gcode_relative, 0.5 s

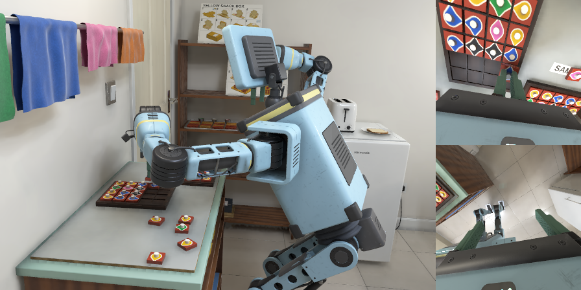R 311 -300 1133, 0 0 -100, 0 -100 0, 110. L 475 319 935, 0 0 -100, 38 -93 0, 11. Base. Camera -266 1342 1392, 41 -87 -27, -90 -43 3

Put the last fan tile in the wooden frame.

T2 G91 G1 X-23.6 Y29.9 Z-15.4 A0.4 B-0.2 C0.5 S0.0
